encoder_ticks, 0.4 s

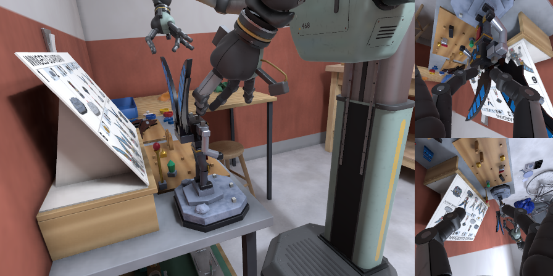R joints 127 73 -109 97 -78 38 -38, 522 -352 345, 18 56 -81, -95 33 2, 56, tips 0 -38 145, 23 101 131, 0 36 147, -23 101 131. L joints 115 65 -117 117 -42 13 -4, 552 187 238, 31 -55 -78, 87 49 0, 17, tips 0 18 145, 23 -101 131, 0 -17 147, -23 -100 132. Torso joints 748. Base. Camera 706 629 345, -29 -89 -34, -94 34 -8
3490,2884,810,3152,1161,2481,1611,56,0,-38,145,23,101,131,0,36,147,-23,101,131,3355,2788,720,3377,1566,2191,2005,17,0,18,145,23,-101,131,0,-17,147,-23,-100,132,748,0,0,2048

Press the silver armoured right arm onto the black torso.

3490,2884,811,3152,1161,2481,1612,57,0,-38,145,23,103,129,0,36,146,-23,102,129,3347,2786,719,3377,1573,2186,2002,17,0,18,145,23,-103,129,0,-16,147,-23,-104,128,748,0,0,2048
